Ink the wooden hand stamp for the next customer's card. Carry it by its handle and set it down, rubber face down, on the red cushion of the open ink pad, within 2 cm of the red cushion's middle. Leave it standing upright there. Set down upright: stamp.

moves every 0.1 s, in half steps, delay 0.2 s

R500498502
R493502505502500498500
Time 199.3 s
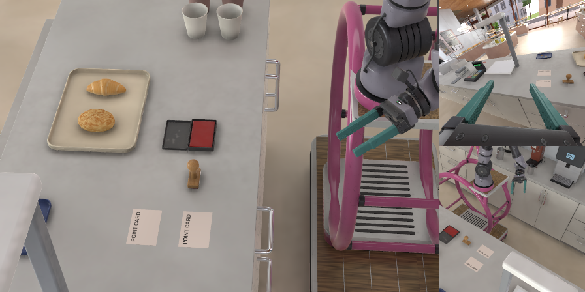C547 R560782510414534461475539589080e608683594

R479506509505500493500
R458514518509498489500
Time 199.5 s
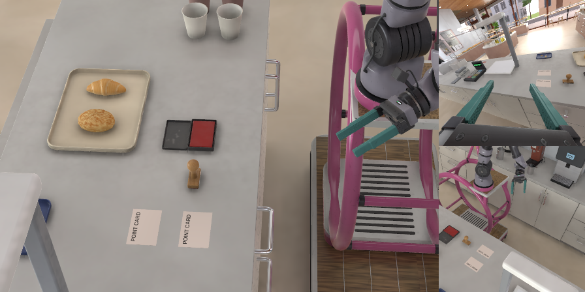C547 R560782510414534461475539589080e608683594

R437524528514496482500
R424532538519496475500
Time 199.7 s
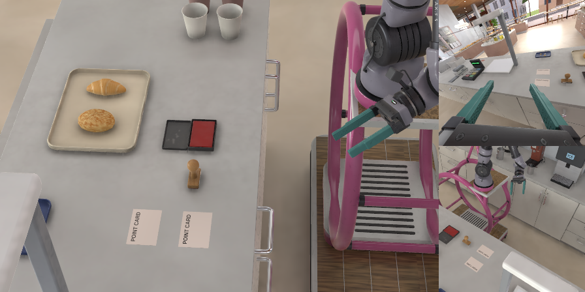C547 R557783511416538462476537590080e607683595

R421536545521496473500
R422538549521496473500
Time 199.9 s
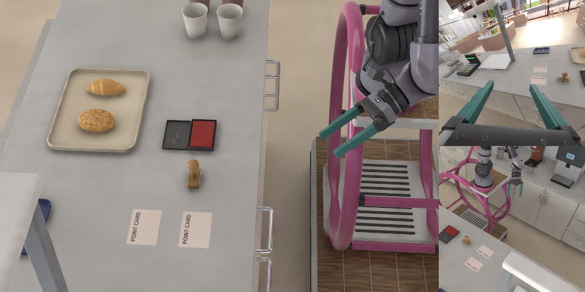C547 R549786514419546463477533591080e605682599

R420538553521496473500
R422538555521496473500
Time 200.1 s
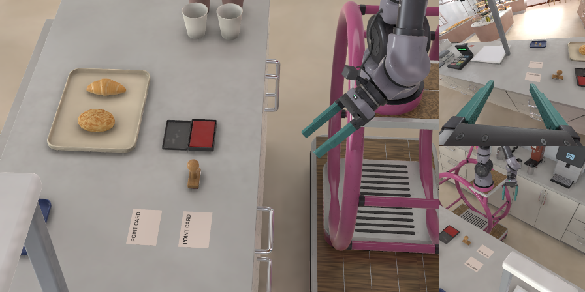C547 R540791519425557466479528594080e602682603

R426540554521496473500
R434538551519496475500
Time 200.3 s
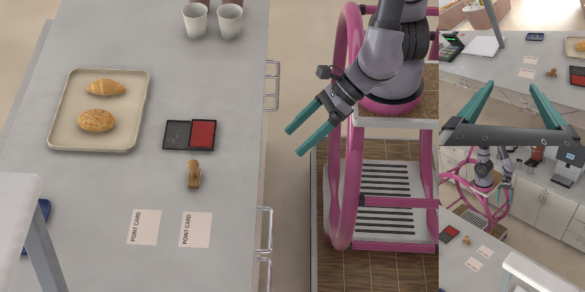C547 R531795525432567470481523595080e600682606

R445532545516496480500
R453528542516496482500
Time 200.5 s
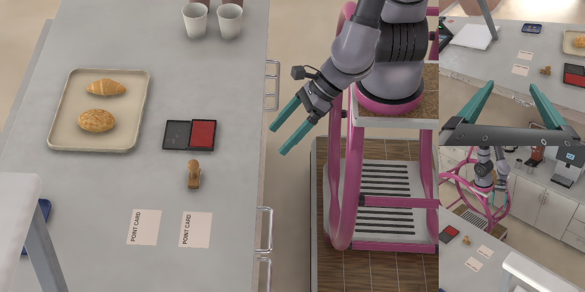C547 R523800531439575475481517597080e599682605

R455528540514496482500
R455528538514498482500
